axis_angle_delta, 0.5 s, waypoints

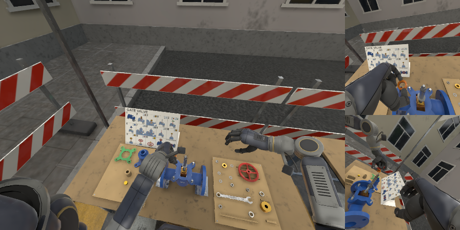R 475 -201 1124, 18 42 -89, 34 82 46, 40, tips 15 19 125, 21 74 126, 4 75 125, -12 75 122, -27 77 109. L 432 58 1043, 19 -41 -89, -91 -42 0, 13, tips 17 -27 107, 18 -65 108, 6 -44 65, -10 -42 58, -22 -41 53. Base. Camera 113 12 1641, 70 12 -70, 17 -99 0

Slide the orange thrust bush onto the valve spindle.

right position: 0.0 0.0 0.0; gripper: 4.0; thumb: 0.0 0.0 0.0; index: 0.0 0.0 0.0; middle: 0.0 0.0 0.0; ring: 0.0 0.0 0.0; little: 0.0 0.0 0.0
left position: -0.1 -5.8 2.4; rotation: -0.01 -0.01 -1.00 15.1; gripper: 0.0; thumb: 0.0 -0.3 -0.1; index: 0.1 0.5 -0.2; middle: 0.0 0.0 0.1; ring: 0.0 0.0 0.0; little: 0.0 0.0 0.0
base: 0.0 0.0 0.0
